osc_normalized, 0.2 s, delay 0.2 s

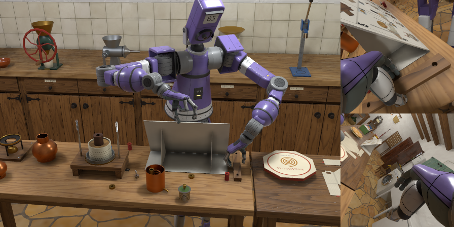R 478 -250 1211, 52 6 -85, 56 73 39, 58, tips 15 10 124, 24 83 125, 6 83 125, -10 41 66. L 369 72 851, 7 14 -99, 45 88 16, 52, tips 15 -13 124, 21 -80 125, 4 -80 125, -13 -81 122. Base. Camera 1866 -821 1959, -85 31 -43, 35 94 -2

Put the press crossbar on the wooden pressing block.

[0.000, 0.000, 0.000, 0.000, 0.000, 0.000, -0.21, 0.000, 0.000, 0.000, 0.000, 0.000, 0.000, 0.000, 0.000, 0.000, 0.000, 0.000, 0.000, 0.004, 0.003, -0.012, 0.000, 0.000, 0.000, 0.18, 0.000, 0.000, 0.000, 0.000, 0.015, 0.000, 0.000, 0.006, 0.000, 0.000, 0.015, 0.000, 0.000, 0.000, 0.000]
